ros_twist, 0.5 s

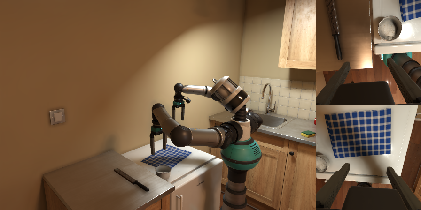R 462 0 290, 0 0 -100, 0 -100 0, 80. L 285 356 241, 0 -2 -100, 3 -100 2, 80. Camera -546 1141 779, 71 -66 -24, -68 -73 0

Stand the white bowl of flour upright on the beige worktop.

right_twist: {linear: {x: 0.000, y: 0.000, z: 0.000}, angular: {x: 0.00, y: 0.00, z: 0.00}}
right_gripper: {position: 0.080}
left_twist: {linear: {x: 0.000, y: -0.002, z: -0.068}, angular: {x: -0.16, y: 0.00, z: 0.20}}
left_gripper: {position: 0.080}
